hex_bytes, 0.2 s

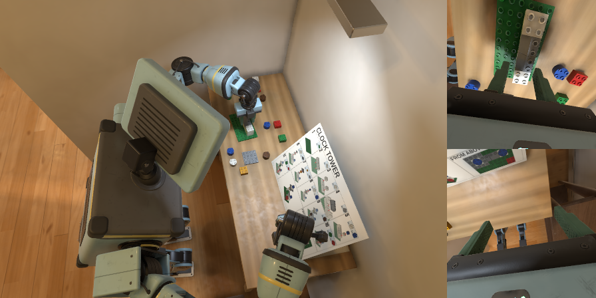R 164 912 176, 0 100 0, 13 0 -99, 110. L 80 1046 745, 1 100 0, 97 -1 25, 43. Base. Camera 1116, -2 87 50, 100 3 0

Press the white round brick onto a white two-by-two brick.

80080080080080080000069F71E7667FC7FB8E895A800800800
